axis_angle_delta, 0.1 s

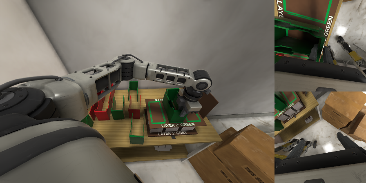R 266 -362 405, 37 14 -92, 36 -93 0, 110. L 463 40 229, 1 1 -100, -74 -67 -1, 19. Base. Head 38 43. Camera 105 51 636, 58 45 -68, 62 -79 0

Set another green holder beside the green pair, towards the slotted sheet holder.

left position: 0.0 0.0 1.7
base: 0.0 0.0 0.0
